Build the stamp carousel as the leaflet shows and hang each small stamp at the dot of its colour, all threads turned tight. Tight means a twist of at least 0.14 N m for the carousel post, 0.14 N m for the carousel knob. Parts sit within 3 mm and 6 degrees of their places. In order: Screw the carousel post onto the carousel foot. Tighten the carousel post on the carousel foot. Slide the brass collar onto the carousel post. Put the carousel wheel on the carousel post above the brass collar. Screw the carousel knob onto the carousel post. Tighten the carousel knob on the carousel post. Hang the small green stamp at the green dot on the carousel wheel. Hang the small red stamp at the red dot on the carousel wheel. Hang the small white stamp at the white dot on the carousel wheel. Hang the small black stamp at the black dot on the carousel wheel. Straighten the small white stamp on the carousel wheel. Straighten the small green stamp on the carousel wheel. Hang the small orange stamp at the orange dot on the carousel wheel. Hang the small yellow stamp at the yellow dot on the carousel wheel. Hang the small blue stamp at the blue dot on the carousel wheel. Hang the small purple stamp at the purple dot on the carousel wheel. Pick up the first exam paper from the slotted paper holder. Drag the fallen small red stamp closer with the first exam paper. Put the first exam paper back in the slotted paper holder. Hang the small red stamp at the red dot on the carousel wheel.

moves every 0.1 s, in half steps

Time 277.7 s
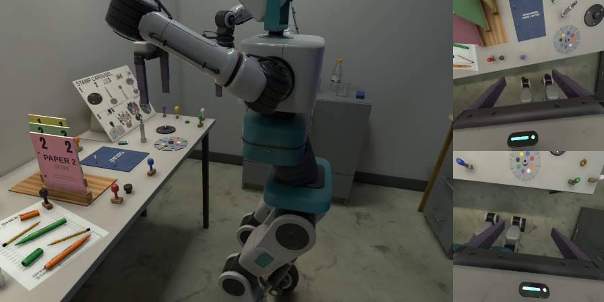C527 R494580536500600500529500596128e551493581 L438570479500600500529500596128e448507404

hold
R500494500 L500494500
R500480500e500482500 L500480500e500482500
R500464500e500464500 L500464500e500464500
R500454500e500456500 L500454500e500456500
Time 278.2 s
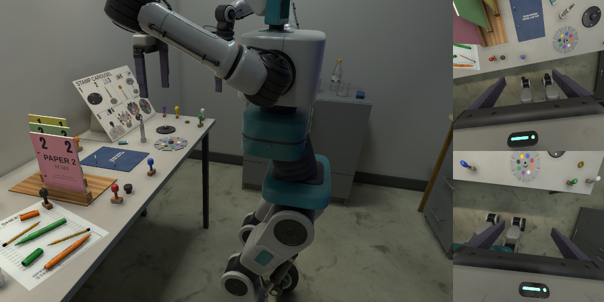C527 R494574536500600500529500596128e552489581 L438564479500600500529500596128e448503405

R500454500e502458499 L500454500e500456500
R500458500e500458500 L500458500e500458500
R500472500e496462502 L500472500e497464499
R500488500 L500488500
hold
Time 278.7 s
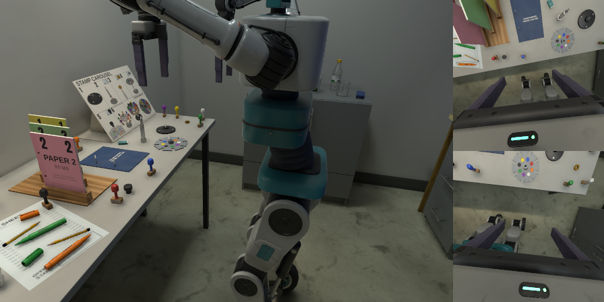C527 R494566536500600500529500596128e551480581 L438557479500600500529500596128e448493404

hold
hold
hold
R500500500 L500500500
R499500503
R496498506501502502500
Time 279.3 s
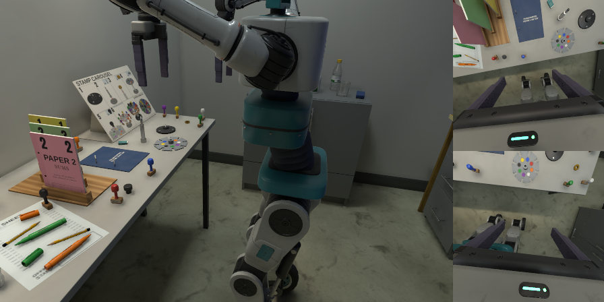C527 R494566537500600500529500596128e552480581 L438557479500600500529500596128e448493404

R495496513499506503500e512502501
R493494521499508503500e520504504
R489492528498510505500e524506504
R488490535499514507500e529508506
R489488541499516507500e534510506
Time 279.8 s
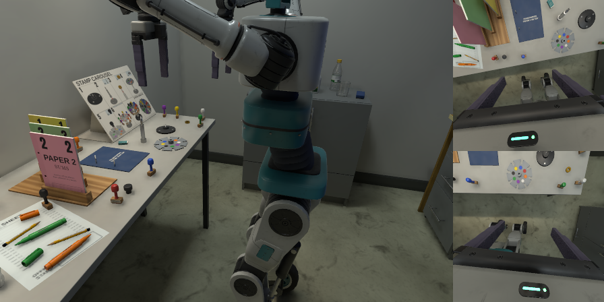C527 R491564544495600499539503592128e557482582 L438557479500600500529500596128e448493404

R489488546497516508500e537514507
R489488550498518510500e541520507
R492490555498520510500e542524508
R493492559495520509500e542528508
R494496561494520510500e543532510
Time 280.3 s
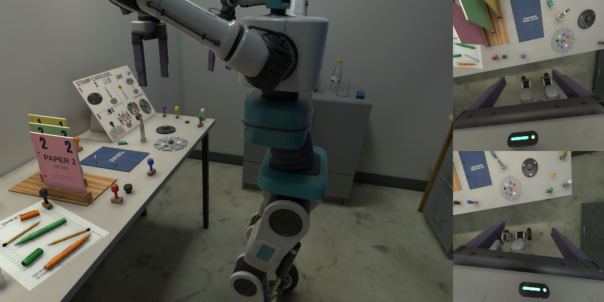C527 R489562559486599496554511584128e568488585 L438557479500600500529500596128e448493404

R497500562491520509500e541538511
R499504561491520509500e537542511
R500510558491518509500
R500516554490518507500
R499524547489516505500e520552513
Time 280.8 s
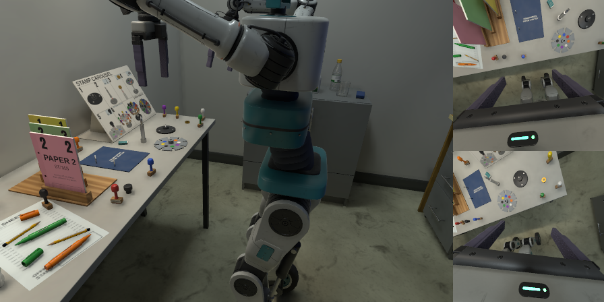C527 R489564573477597490565523572128e579501588 L438557479500600500529500596128e448493404

R496532542489512505500e516558514
R495538536488510503500e505560515
R493542530489508501500e499560516
R488546521488504499500e488558517
R483548515490500498500e479554517
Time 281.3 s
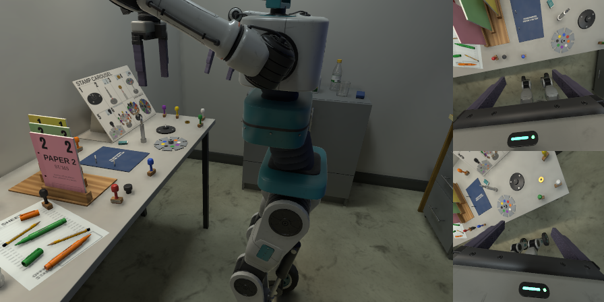C527 R486575582474594479570534563128e579517592 L438557479500600500529500596128e448493404

R480548510492498497500e475552517
R478548504496496495500e467542514
R476546501497494495500e460534513
R475544499499492494500e459532511
R473540500502490495500e456524510 Le502498499
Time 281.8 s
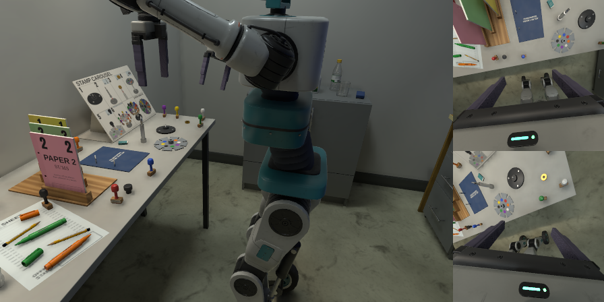C527 R480588583479594474568533565128e570528596 L438557479500600500529500596128e448493404

R474536502505490493500e456516510
R473532504508488494500e449508509
R476530505509488491500e452498506 Le502498499
R480524510511490490500e456494506
R480514514513490491500e458492505
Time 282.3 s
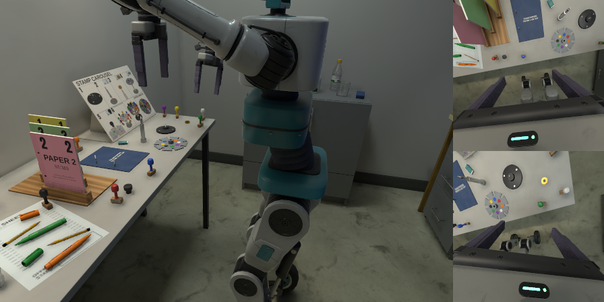C527 R473595585489597480563522575128e557530598 L438557479500600500529500596128e448493404

R486512516514492493500e462486501 Le501498502
R487508520514492493500e468484498
R488504521513492494500e470482499 Le497506499
R489502523513494494500e477482498
R491498522513496496500e477486498
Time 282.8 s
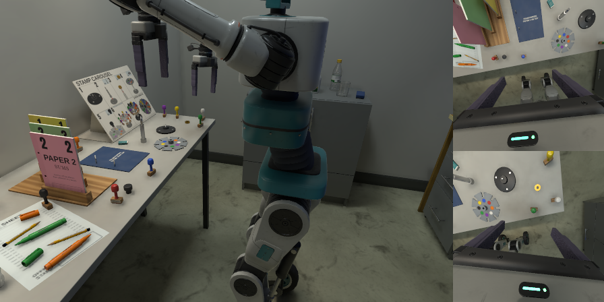C527 R470597591497600492558509581128e548526598 L438557479500600500529500596128e448493404

R494496521511496495500e483482497
R496496520509498496500e486486498
R496496515510498497500e486490498
R499498512e493492499
R499498507504498498500e497494499
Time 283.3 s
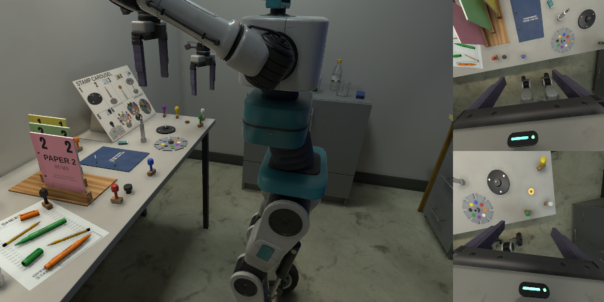C527 R469596595500600499557501582128e544522598 L438557479500600500529500596128e448493405

hold
hold
hold
B500500499
B500500493
B500500482
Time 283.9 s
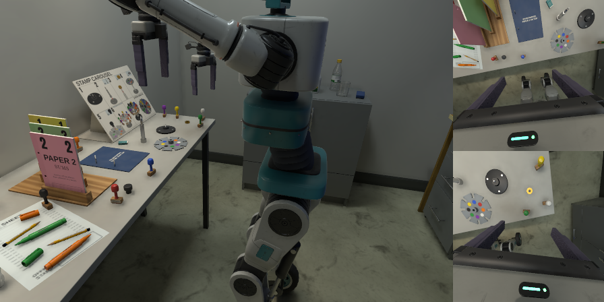C527 R471596596500600500557500582128e545522598 L438557480500600500531500595128e447493405

B500500470
L502500504 B500500459
R503500501 B500500450
B500500441
R501500502 B501500434
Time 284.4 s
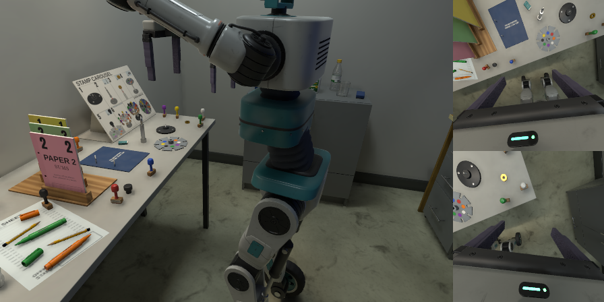C527 R494596606500600500570500572128e568522596 L443557498500600500545500589128e440493423

R501500502500502500500 B501500429
B500500426
B500500423
R501500499 B500500422
L502500501 B500500424
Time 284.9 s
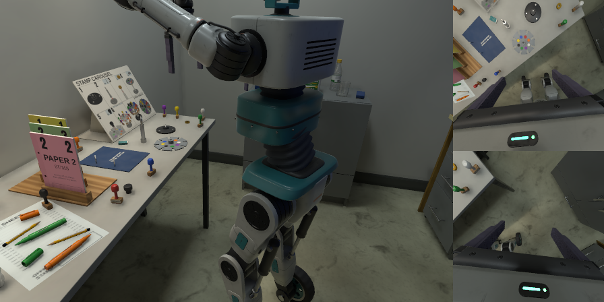C527 R542596616500600500589500546128e606522584 L460557528500600500571500571128e434493454

B500500427
B501500432
L498500499 B501500438
B500500446
B500500455
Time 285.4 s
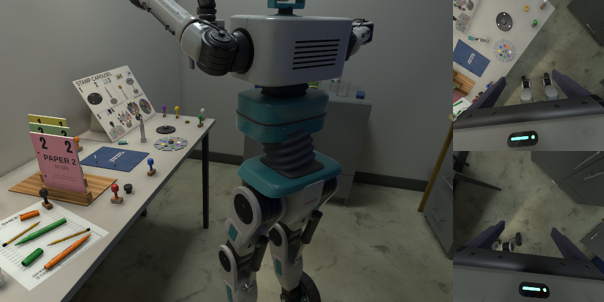C527 R579596612500600500597500523128e635522566 L479557547500600500585500552128e436493483

R498498499 B500500465
L498500499 B500500476
R497500501 B500500488
R497500501500498500500 B504500497
L498500499 B514500500
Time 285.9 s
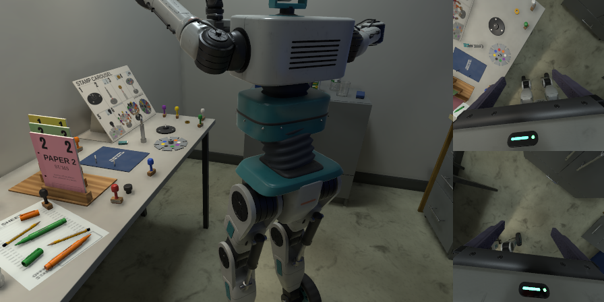C527 R588596610500600500598500518128e642522559 L484557551500600500588500547128e438493492

B528500500
B541500499
B551500498
B558500498
B560500499
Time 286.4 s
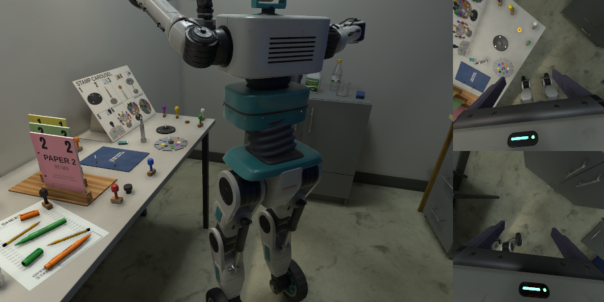C527 R576596634500600500598500518128e632522579 L472557574500600500589500546128e427493512

B557500499
B551500498
B541500498
B529500499
L501498496 B515500500
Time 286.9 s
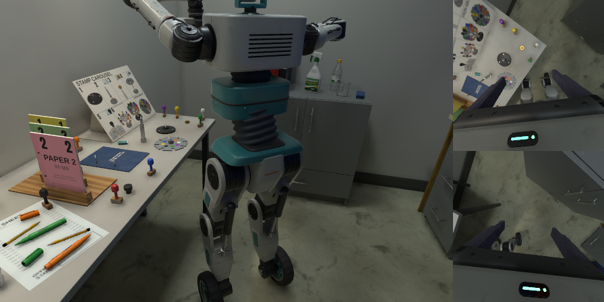C527 R566596654500600500598500517128e621522601 L461557596500600500589500546128e415493536

B504500505
B500500518
R499498497 B501500535
R495500502 L496500501 B503500550
R495500502 L496502500 B505500561
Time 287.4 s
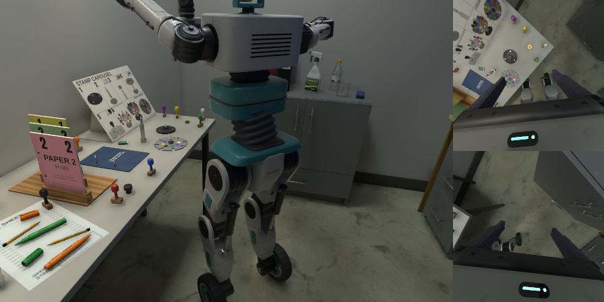C527 R551596658500600500596500527128e610522612 L453557590500600500584500554128e412493526

B506500566
R498500499 B506500564
L500500500 B505500558
B504500547
R503500499 B503500532
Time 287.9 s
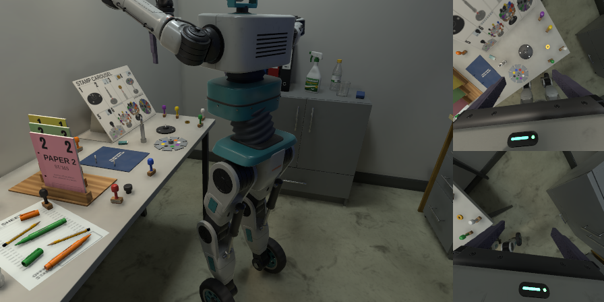C527 R511596663500600500587500549128e581522631 L432557573500600500569500573128e408493503

R504500501 B501500515
R506500502 L503500502
R504500501
hold
hold
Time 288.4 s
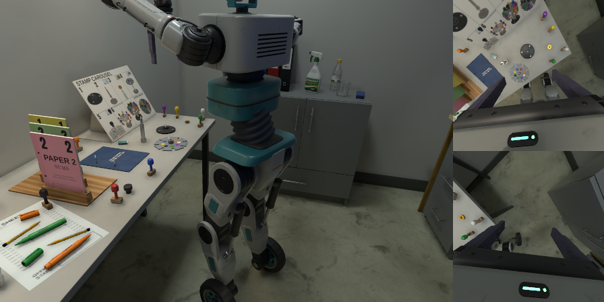C527 R510596663500600500587500550128e579522633 L432557572500600500568500573128e408493500

L482522484500500500460
L464546464500498500460
L447566451500494500460
L438576443500492500500
L436580439500490500460e468538434
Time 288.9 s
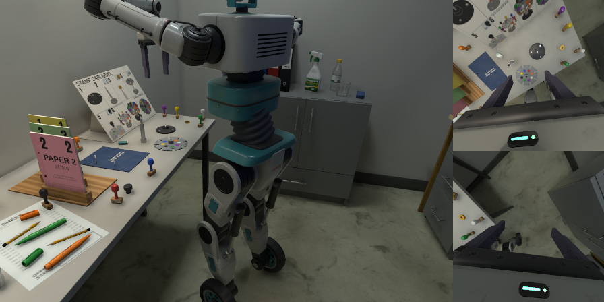C527 R510596663500600500587500550128e579522633 L419572560500600500564500577088e401500490

L437580441500490500460e473536433
L440584443500490500460e478540440
L445590447500490500468e482544448
L455596457500492500500e486548463
L466596468499494502500e489546479
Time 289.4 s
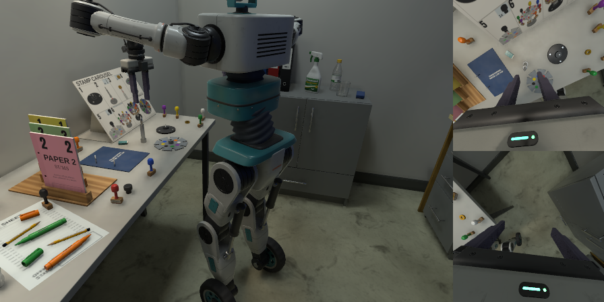C527 R510596663500600500587500550128e579522633 L405597546501600500558499582038e395512474

L481582482e494534495
L492562494e496524505
L498532499500500500500e499512504
hold
L502498501
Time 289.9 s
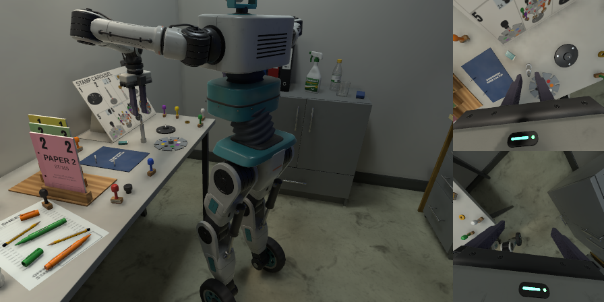C527 R510596663500600500587500550128e579522633 L403608545500600500557500582036e394518474

hold
hold
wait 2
L500520500
L499542502
L499560502
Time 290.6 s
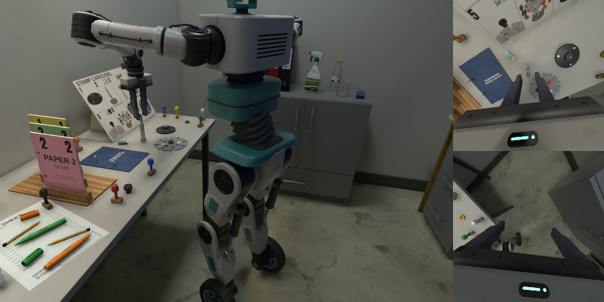C527 R510596663500600500587500550128e578522633 L404611545500600500557500582036e394520475

L500570500
L500568500
L500558500e500522516
L500544500
L500528500502500501472
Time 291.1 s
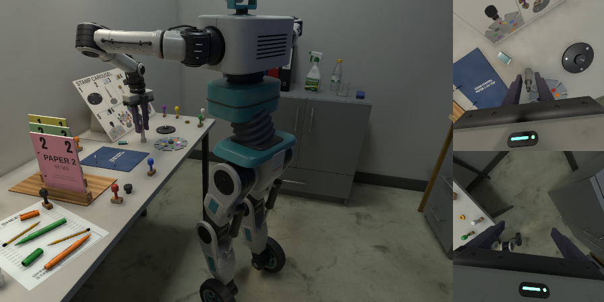C527 R510596663500600500587500550128e579523633 L404628545500600500557500582036e393527479

L500514500
hold
hold
hold
hold
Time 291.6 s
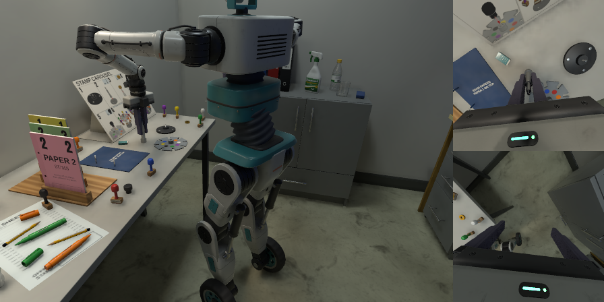C527 R510596663500600500587500550128e579523633 L404631545500600500557500582018e393528479

hold
hold
L500468500500496500500
L502436504500490500500
L509414517500470500500
L518410535500448500500e507454521
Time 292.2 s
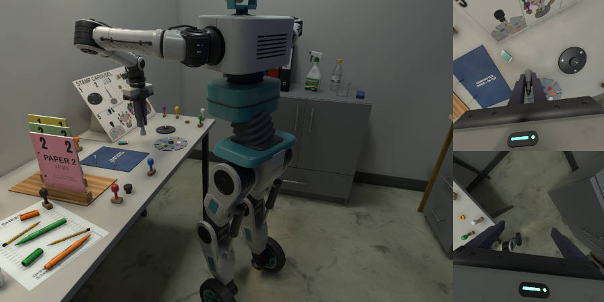C527 R510596663500600500587500550128e579523633 L404619547500600500547500588018e394523478

L530416556500432500500
L539430574500422500500
L546454584500418500500
L549476589501418498500e528484591
L546504587501420498500
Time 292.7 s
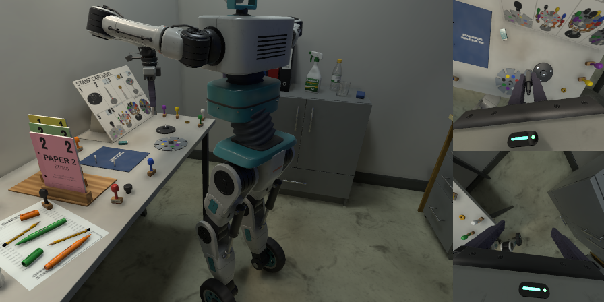C527 R510596663500600500587500550128e579523633 L415604566500600499478501597018e399515496

L541528580502428501500
L532550560502444501500
L519560540503460500500
L510560520503478500500
L503550505e506524515
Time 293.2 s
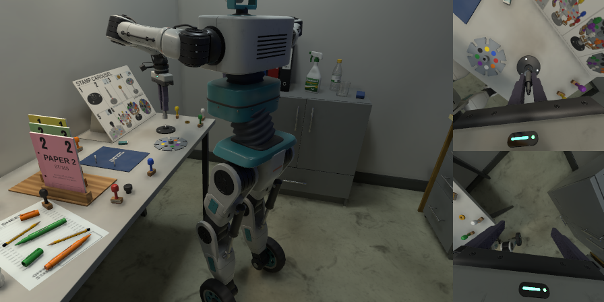C527 R510596663500600500587500550128e579523633 L423616581500600500436500577018e405523513

L498528499e502508504
L498508499
hold
hold
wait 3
L500502500
